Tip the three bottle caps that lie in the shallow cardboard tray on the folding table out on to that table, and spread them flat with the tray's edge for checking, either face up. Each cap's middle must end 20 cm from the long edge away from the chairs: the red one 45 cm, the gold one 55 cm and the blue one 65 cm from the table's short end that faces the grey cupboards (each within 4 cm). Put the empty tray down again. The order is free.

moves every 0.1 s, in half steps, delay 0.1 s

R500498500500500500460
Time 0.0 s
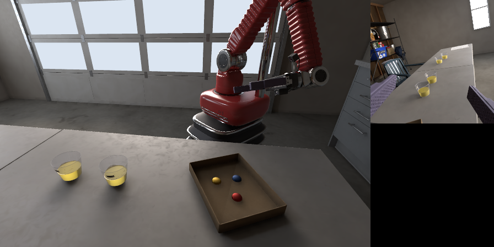C527 R550550416402508483487536592128

R496510489503498497460
R491532476508496492460
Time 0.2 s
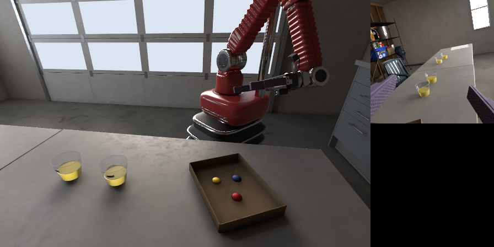C527 R550550416402508483487536592128

R485556460514492484500
R479576449519490478460
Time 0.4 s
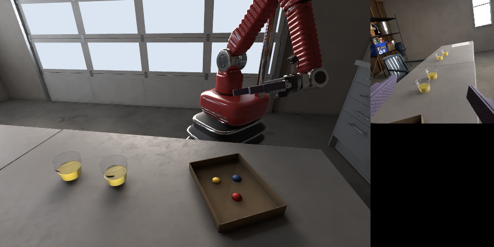C527 R549554413402512482487533593122

R475584443520488474460
R474586445522486475460
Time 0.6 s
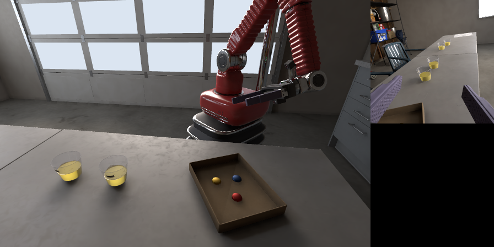C527 R547562408404521480486528595104

R476582450523486473460
R474580454523486473460
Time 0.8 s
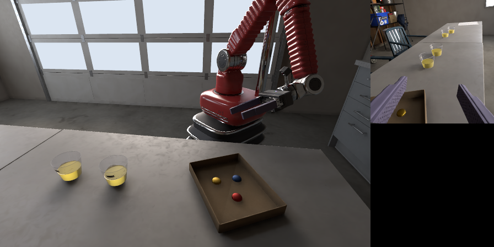C527 R544571402408531478484522596086

R474576460521486472460
R471572466521486472464
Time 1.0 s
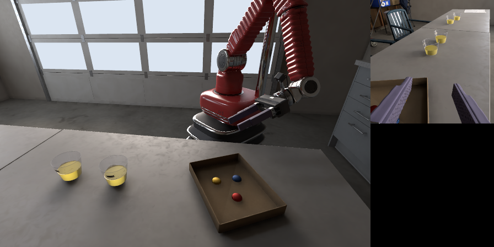C527 R541580398412541477482515597068

R472566470523486473500
R472564474523486473500
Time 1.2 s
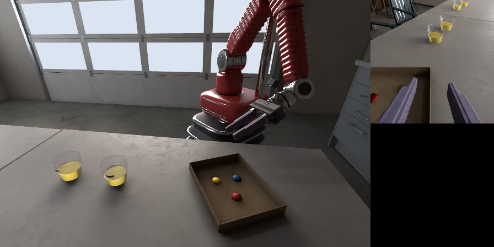C527 R539587394417551477479510597050

R475554482519488476500
R479542488515490480500
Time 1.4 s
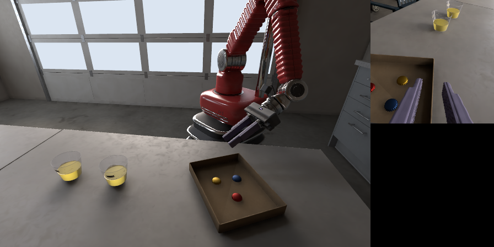C527 R536594392423560478475504597037

R487526494510494487500
R495510498505496493500
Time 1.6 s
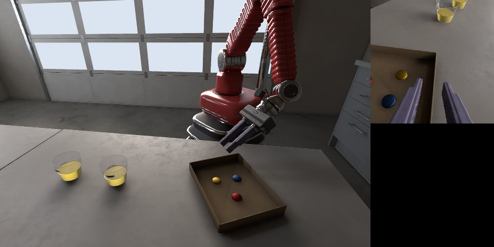C527 R534598391428566479472501596037

hold
hold
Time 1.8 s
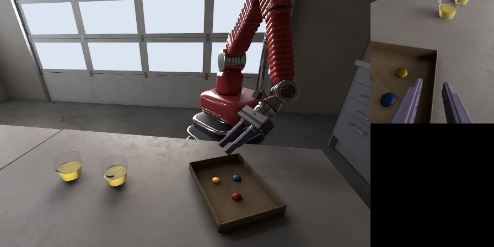C527 R534599391429567479471500596037

hold
hold
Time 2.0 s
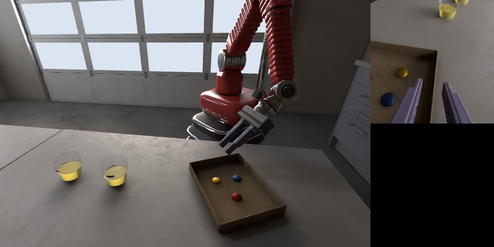C527 R534599391429567479471500596037

hold
hold
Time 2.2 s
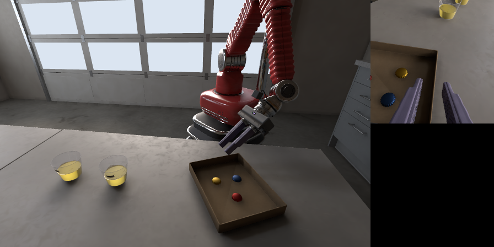C527 R534599391429567479471500596037

R499496502
hold
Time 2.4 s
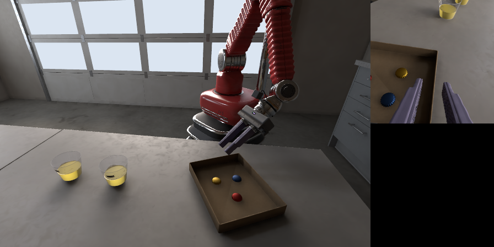C527 R534599391429567479471500596037

hold
hold
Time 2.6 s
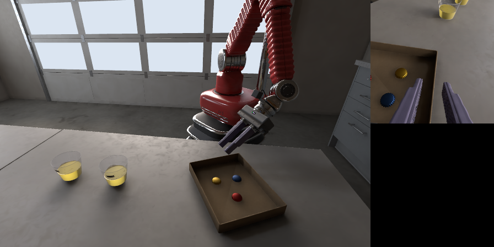C527 R533598391429567479471500596037

R487512499
R475530498
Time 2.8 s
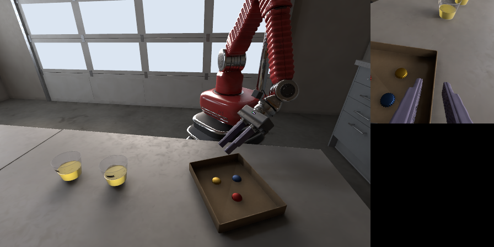C527 R533598391429567479471500596037

R467546494
R470552493
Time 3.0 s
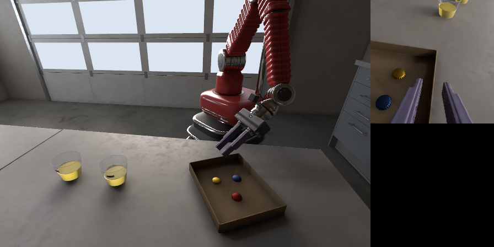C527 R530602391429567479472500596037

R476546494
R484532497
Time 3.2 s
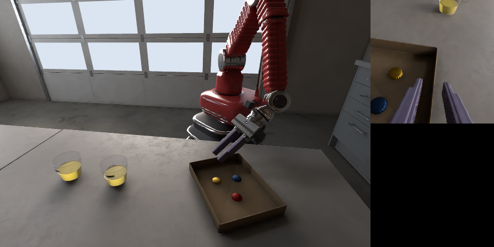C527 R527608390429567479472500596037

R493516497
hold
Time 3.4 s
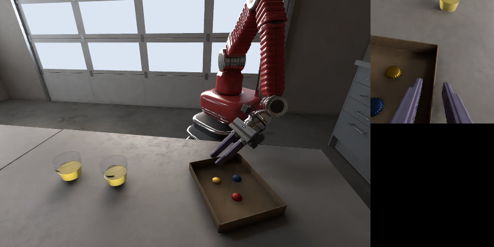C527 R526611390429567479472500596037

R500498500
R502496501500500500464
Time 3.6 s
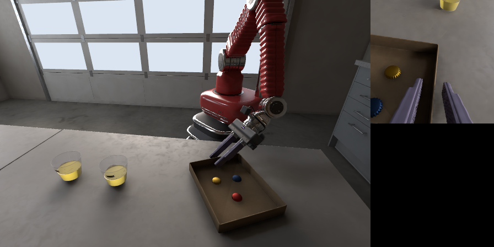C527 R526611390429567479472500596037

hold
R500498500
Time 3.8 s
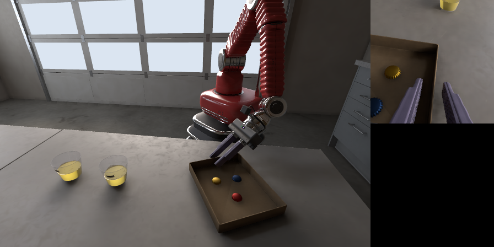C527 R526611390429567479472500596037

hold
hold
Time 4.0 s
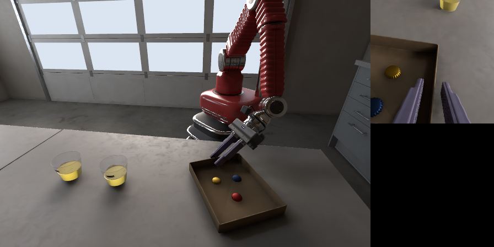C527 R526611390429567479472500596028

hold
hold
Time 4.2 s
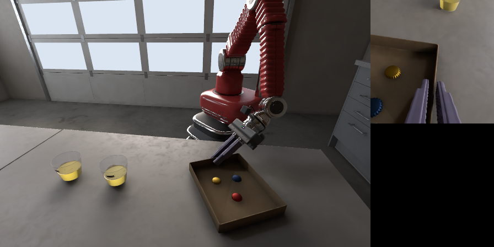C527 R526611390429567479472500596010

hold
hold
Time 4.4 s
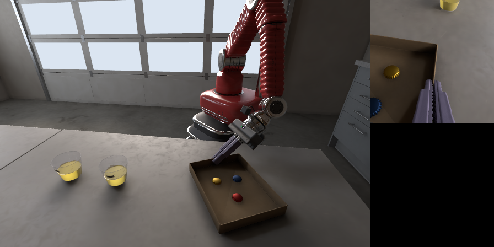C527 R526611390429567479472500596003

hold
hold
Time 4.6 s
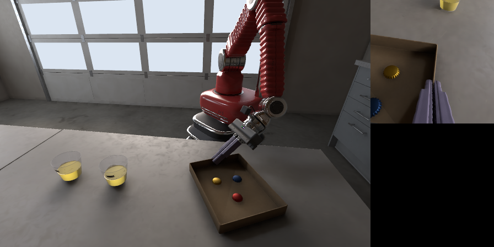C527 R526611390429567479472500596002

hold
R500484500
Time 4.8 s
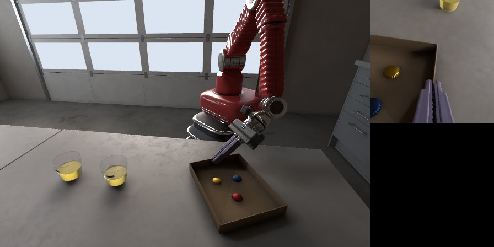C527 R526611390429567479472500596002

R499468502
R495446507502504496500
